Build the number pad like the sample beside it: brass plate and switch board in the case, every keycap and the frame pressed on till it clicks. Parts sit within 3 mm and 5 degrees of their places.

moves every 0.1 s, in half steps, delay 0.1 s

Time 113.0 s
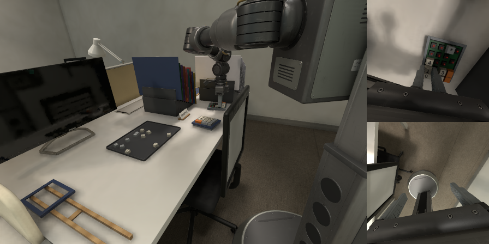C526 R649541457500600500600500507110e706449465 L551602510500600500530500595017e515508468

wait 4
L500500500500500500505
hold
hold
hold
L500496500
L500488500
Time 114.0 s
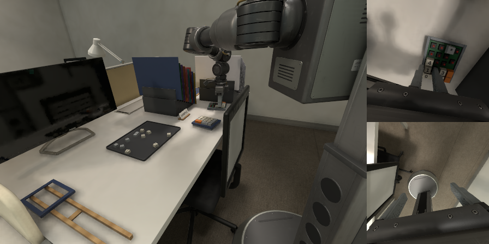C526 R649541457500600500600500507110e706449465 L551602510500600500530500595022e514508468

L500486500
hold
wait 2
L500498500500500500485
hold
hold
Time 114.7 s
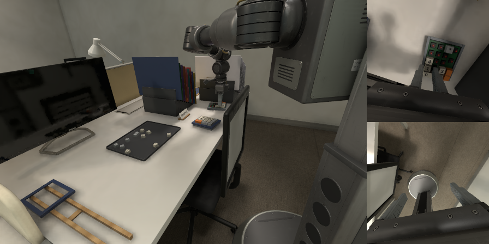C526 R649541457500600500600500507110e706449465 L551600510500600500530500595022e514507468

hold
hold
hold
L500508500
L500520500
L500526500
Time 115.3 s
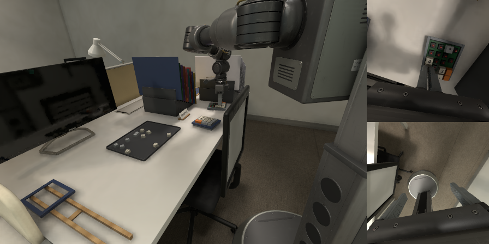C526 R649541457500600500600500507110e706449465 L551600510500600500530500595005e514507468

L499530498
L499534498
hold
hold
L499508498
L500486496
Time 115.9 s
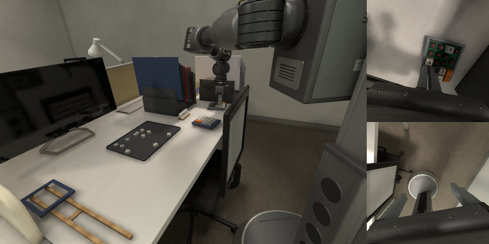C526 R649541457500600500600500507110e706449466 L551601510500600501530499595005e515508468

L502478477497494499500
L500474455500488500519e467476488
L481484425500480500500e442482475
L452490408500474500500e415480459
L421500401500468500500e399482445
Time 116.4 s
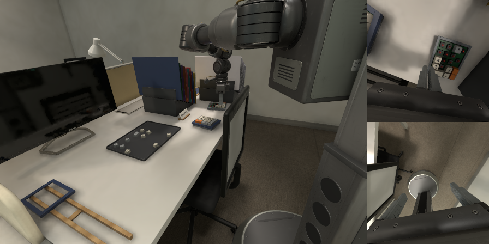C526 R649541457500600500600500507110e706449465 L551597503500600501524499597005e508505466

L402502403500464500500e390484430
L390500406499462498500
L385500411499464498500
L383498418498464501500
L380500422498464501500
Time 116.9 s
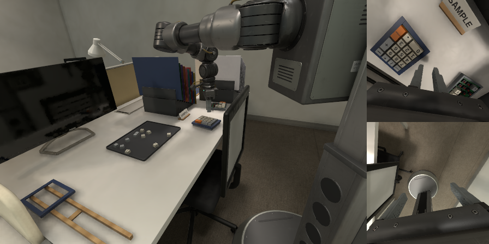C526 R649541457500600500600500507110e706449465 L527597480500600501494499600024e482502448

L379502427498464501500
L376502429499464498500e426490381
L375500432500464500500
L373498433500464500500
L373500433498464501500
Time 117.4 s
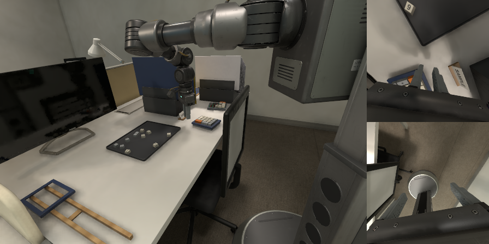C526 R649541458500600500600500507110e706449466 L497597462500600501464500593024e462501420

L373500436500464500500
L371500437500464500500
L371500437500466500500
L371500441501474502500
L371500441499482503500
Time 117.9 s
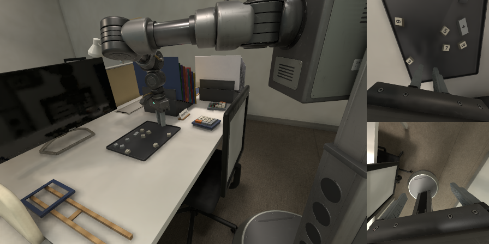C526 R649541457500600500600500507110e706449466 L466597446501600500438500579024e454501393

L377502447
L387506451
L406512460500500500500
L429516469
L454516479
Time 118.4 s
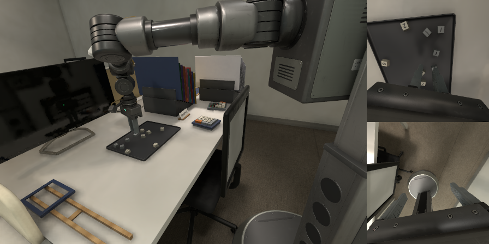C526 R649541457500600500600500507110e706449466 L437598434500600500432500573024e453501382

L472512489
L488506496
hold
hold
hold
hold
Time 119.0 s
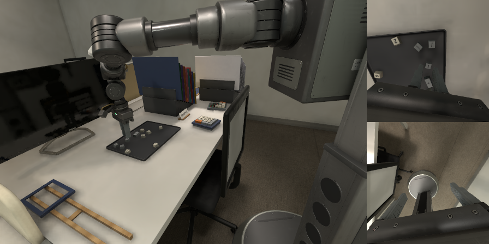C526 R649541457500600500600500507110e706449466 L430601431500600500432500573024e453501383

hold
hold
L501498502
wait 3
L500508500
L501518502
L501526502
L500528500500502500500
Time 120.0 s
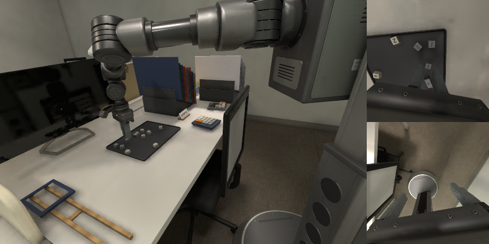C526 R649541457500600500600500507110e706449466 L430602431500600500432500573024e453502384

L500522500
L500514500
hold
hold
hold
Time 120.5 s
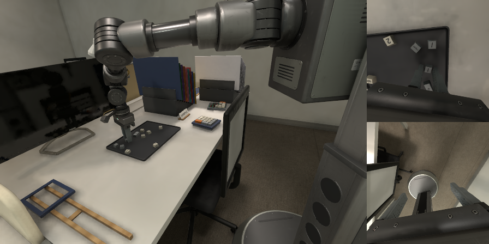C526 R649541457500600500600500507110e706449466 L430607431500600500433500574024e453503386

L500500500500500500491
hold
hold
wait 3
L502482499
L504464500
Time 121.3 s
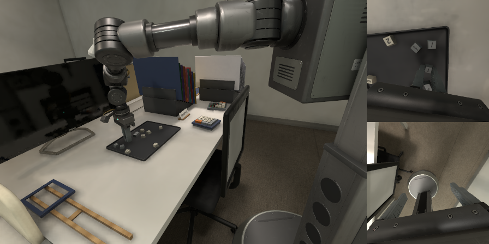C526 R649541457500600500600500507110e706449466 L430607431500600500433500574018e453503386

L522452501500498500500
L548454501500494500500
L580468504500492500500
L607482506500490500500
L627494515500490500500
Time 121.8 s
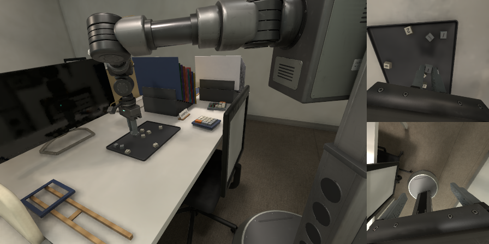C526 R649541457500600500600500507110e706449466 L441598432500600500430500571018e453500379

L638498520500488500500
L643502529499486498500
L642502534499486498500
Re500500500 L640502547499488498500e507504595
L636500552499488498500e516504615
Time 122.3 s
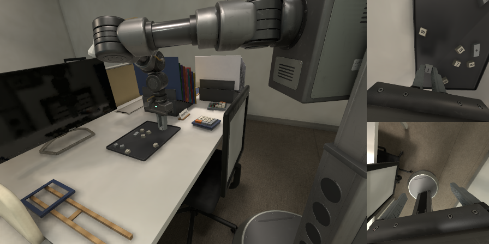C526 R649541457500600500600500507110e706449466 L475597438499600500423499563018e453501386

L629498563500486500500e524504629
L626500570499486498500e538506639
L619500581501486497500
L613500590502486499500
L605500600500486500500
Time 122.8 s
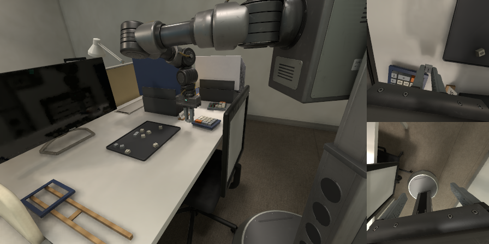C526 R649541457500600500600500507110e706449466 L506597455500600500416500554018e461503418

L595500606500488500500
L588498617500488500500e588500615
L581500622500486500500e589496600
L570498626502486499500
L561500627502488499500
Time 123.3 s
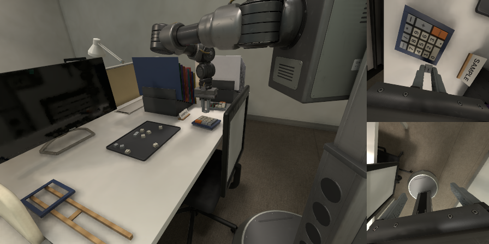C526 R649541457500600500600500507110e706449466 L528597482499600500410500544018e481504448

L550498634502488499500
L544500635500488500500
L535502631500488500500
L529504621503488501500
L518506600503490501500
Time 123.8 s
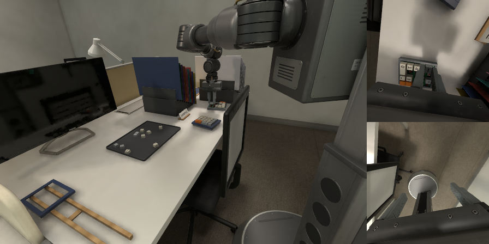C526 R649541458500600500600500507110e706449466 L540598514500600499406501535018e507505466

L509508579503494501500
L502510553501496502500
L500508533
hold
L499500506
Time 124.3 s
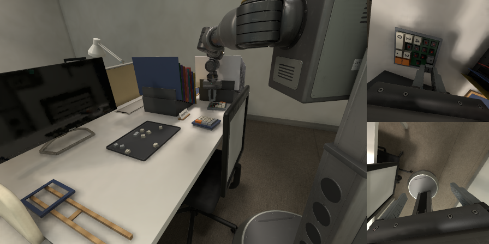C526 R649541458500600500600500507110e706449466 L542599529500600500405500530018e531509473

hold
hold
hold
hold
hold
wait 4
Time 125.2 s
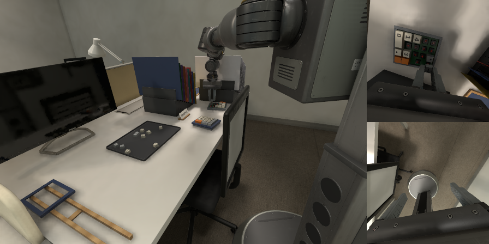C526 R649541457500600500600500507110e706449466 L542599530500600500405500531018e532509473

L499500498
hold
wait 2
L499504498
L501508497
L501512497
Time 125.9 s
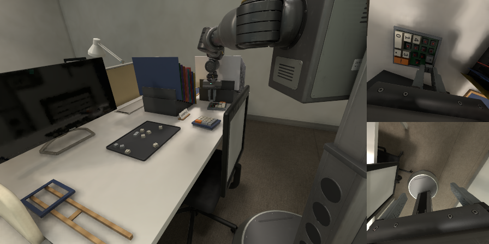C526 R649541457500600500600500507110e706449466 L542600529500600500405500531018e531509473

L502514499
L500514500
L500510500
hold
hold
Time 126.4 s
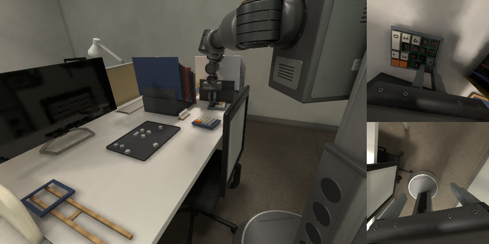C526 R649541457500600500600500507110e706449466 L542603529500600500405500531018e532511473

hold
hold
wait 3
L499500498500500500505
hold
hold
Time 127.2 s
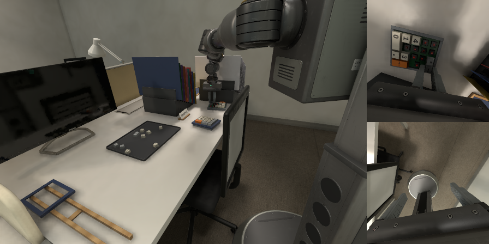C526 R649541457500600500600500507110e706449466 L542603529500600500405500531018e532512473

hold
L500494500
L500482500
L500478500
hold
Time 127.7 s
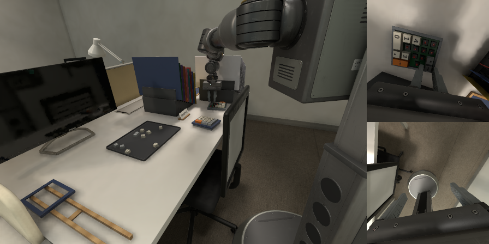C526 R649541458500600500600500507110e706449466 L542601529500600500405500531023e531511473

hold
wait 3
L500498500500500500485
hold
hold
hold
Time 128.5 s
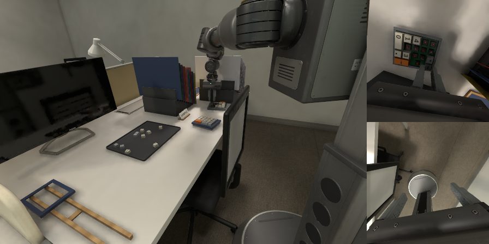C526 R649541457500600500600500507110e706449466 L542600529500600500405500531010e531509473

hold
hold
L500508500
L500520500
L502528499
L500530500
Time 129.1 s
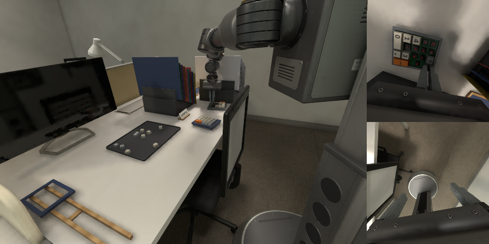C526 R649541457500600500600500507110e706449466 L542601529500600500405500530005e532510473

L500532500
L499532498
hold
hold
hold
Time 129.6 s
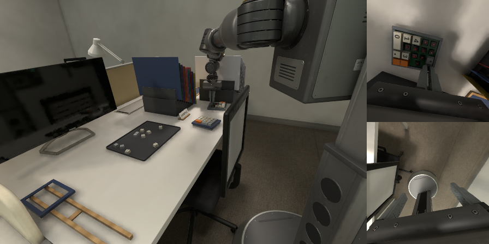C526 R649541457500600500600500507110e706449466 L542601529499600500405499530005e533511473

L499508498e486490497
L500486496e472474496
L501478478499502498500e443472488
L497476454500504500519e420476482
L493482422500508500500e395478469
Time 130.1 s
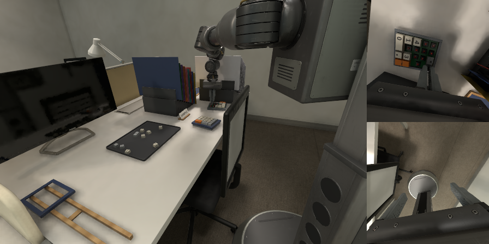C526 R649541458500600500600500507110e706449465 L542599527500600500405500531005e528508473

L490490398500510500500e387480462
L485496382502512499500e386474453
L478502367499512498500
L470500365499512498500
L460502365497514499500
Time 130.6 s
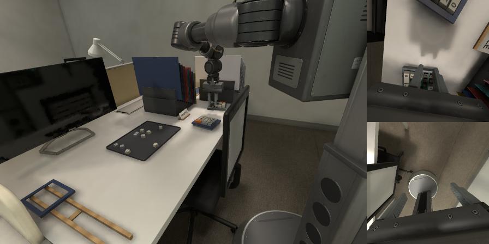C526 R649541458500600500600500507110e706448466 L538597500500600501408499540024e502502463

L451500373497514499500
L440502375497514499500e414496426
L427502380497514499500e411494414
L418500391500514500500e415494405
L406500403500512500500e416496392
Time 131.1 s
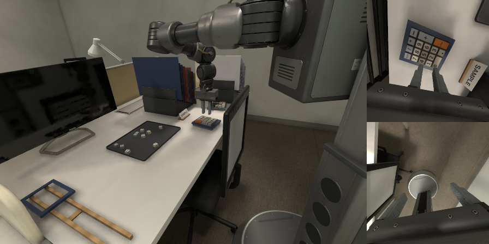C526 R649541458500600500600500507110e706449466 L524597470500600501413500550024e479502445

L394502410498512501500e418494379
L386502423497514499500e428494373
L380500436498514501500
L374500449498514501500
L370500458500514500500
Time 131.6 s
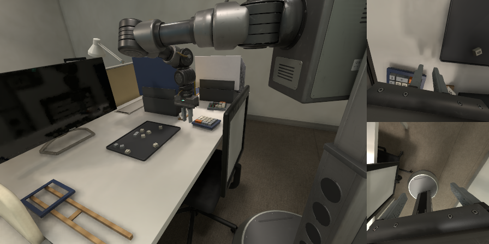C526 R649541457500600500600500507110e706449466 L497597451500600500420500560024e460501416

L366500471500514500500
L366500478500512500500
L373502490501512502500
L381508494499512503500
L403512499499510503500
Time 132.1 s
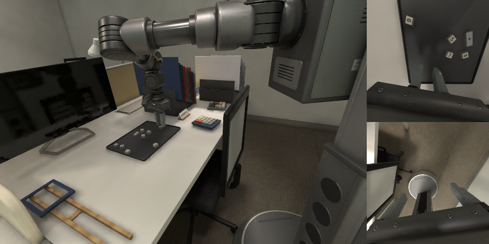C526 R649541457500600500600500507110e706449465 L465598445501600501427500568024e454501393

L426516502498508501500
L452516502500506500500
L472512504
L487506501
L496502500501500502500
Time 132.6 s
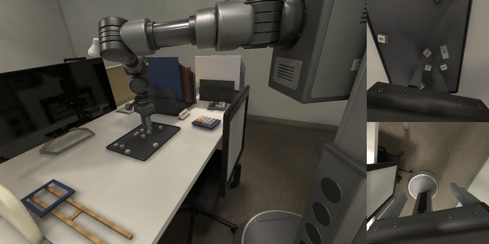C526 R649541457500600500600500507110e706449465 L451601446501600500430500572024e454501393

hold
hold
hold
L504508502
L504516502
L504524502
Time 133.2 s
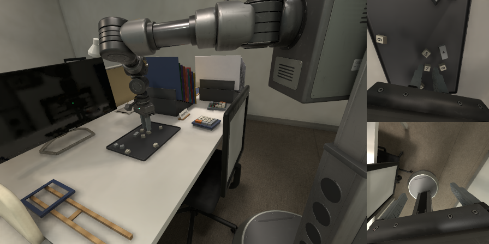C526 R649541457500600500600500507110e706449465 L451601446500600500430500572024e454502393

L501526502
L502522499
L500514500
hold
hold
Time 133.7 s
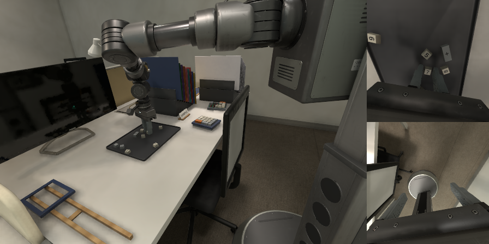C526 R649541457500600500600500507110e706449465 L451607446500600500430500572024e454503395

hold
L500500500500500500491
hold
hold
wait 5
L502482499
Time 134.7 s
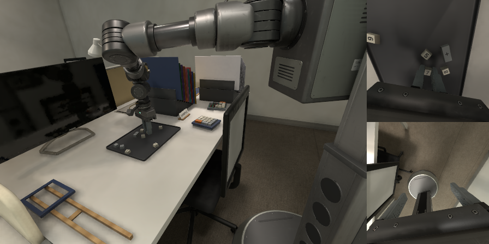C526 R649541457500600500600500507110e706449466 L451607446500600500430500572018e454503395

L504464500
L519452504500504500500
L542452511500510500500
L572466521500518500500
L595484528500524500500e503492536
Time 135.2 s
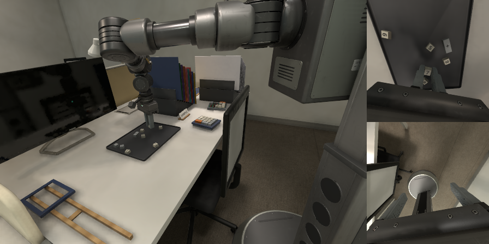C526 R649541457500600500600500507110e706449466 L457598447500600501433499574018e454501393

L613496533498530501500
L623498539500532500500
L627500541499532498500
L627500545499532498500
L627500548500534500500e539498608
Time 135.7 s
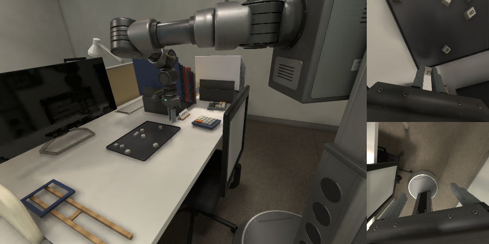C526 R649541457500600500600500507110e706449466 L485597456500600500454500589018e457501407

L625500549500534500500
L623500553500532500500
L619500558499532498500
L617500563499532498500
L613500568500532500500
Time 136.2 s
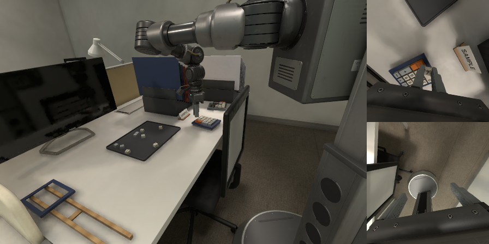C526 R649541457500600500600500507110e706449465 L515597469500600500481500598018e470502434

L609500576500532500500
L602498585500534500500e596498589
L590498595502532499500e596492579
L576498606502532499500
L549502609500530500500
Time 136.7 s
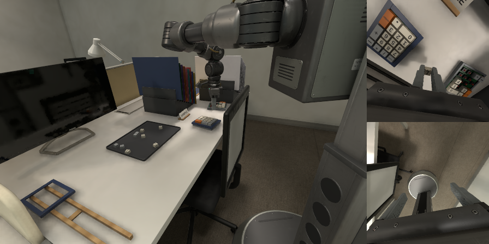C526 R649541457500600500600500507110e706449466 L540597489500600500508500600018e492502457

L523504608500528500500
L497508589502524499500
L481508568502518499500
L478508544503512501500
L484506527501506502500
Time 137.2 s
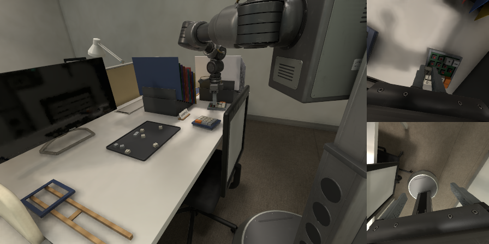C526 R649541458500600500600500507110e706449466 L543599511500600500528500596018e510503467

L493504511
hold
hold
hold
hold
hold
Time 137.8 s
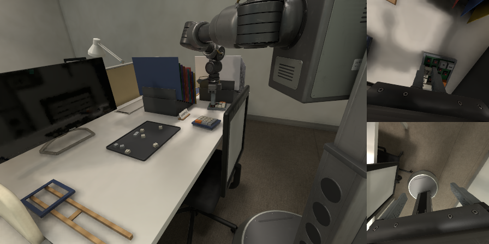C526 R649541457500600500600500507110e706449466 L541599514499600500530500595018e512503468

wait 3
L499504498
L501508497
L501512497
L500514500
L500514500
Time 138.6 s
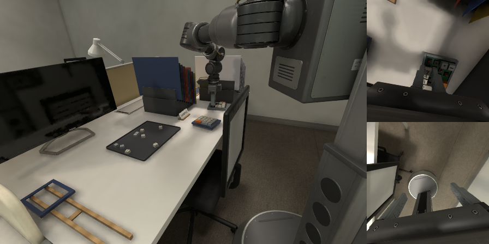C526 R649541457500600500600500507110e706449466 L541601513499600500530500595018e512504468

L500510500
hold
hold
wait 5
L500500500500500500505
hold
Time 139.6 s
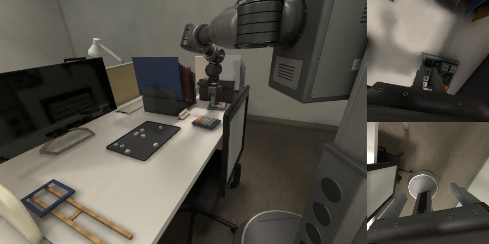C526 R649541457500600500600500507110e706449466 L541603513499600500530500595018e512505468

hold
hold
L502494499
L502482499
L500478500
hold
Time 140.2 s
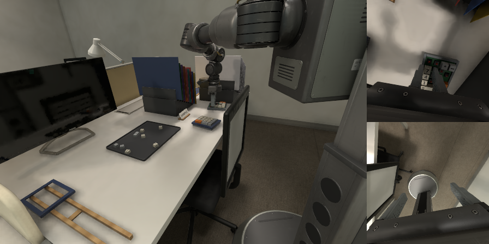C526 R649541457500600500600500507110e706449466 L542601513499600500530500595023e512505468

hold
hold
L500500500500500500485
hold
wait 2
L500502500
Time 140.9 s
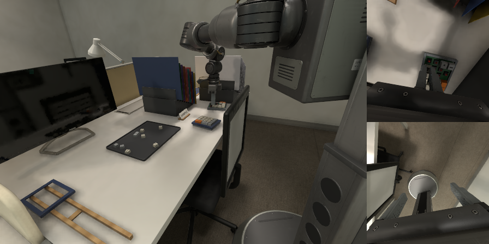C526 R649541457500600500600500507110e706449466 L542600513499600500530500595005e512504468

L500512500
L500524500
L500526500
L499530498
L499532498
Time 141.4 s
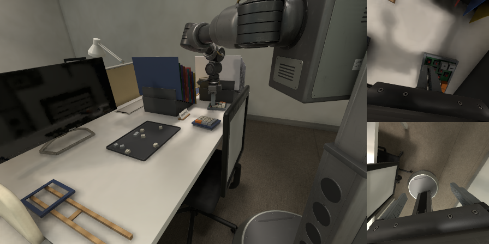C526 R649540457500600500600500507110e706449466 L541601513499600501530500595005e512505468

hold
hold
L499508498
L501486494e493480497
L509478480
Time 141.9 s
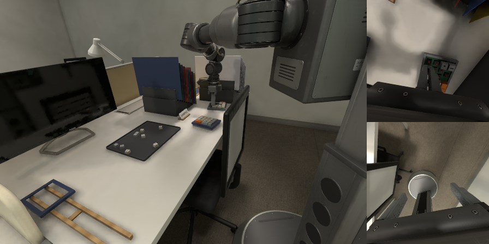C526 R649541457500600500600500507110e706449466 L541601513499600500530500595005e512505468

L517474459500496500519
L516484424500492500500
L505492398500490500500
L477500384499490498500
L451502380499488498500
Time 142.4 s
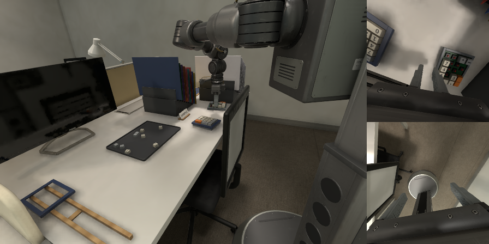C526 R649541457500600500600500507110e706449466 L544597498499600500525500597024e504502464

L426500381500486500500e397498425
L414500389500486500500e399492417
L405500397499488498500
L398500405497488499500
L392500410498488501500
